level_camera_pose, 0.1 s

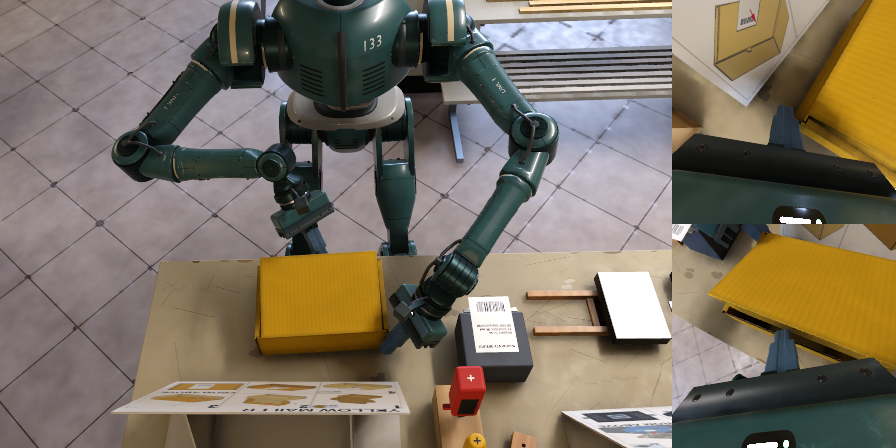R -68 998 669, 38 77 -51, -80 0 -59, 0. L 54 1049 494, -54 81 -24, -40 1 92, 0. Base. Camera 1090, -3 80 60, 100 4 0
R483750417538577449420500441000 L514762373446581476460501592000 B500500500

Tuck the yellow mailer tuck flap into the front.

R483749418538577449419500441000 L513763373
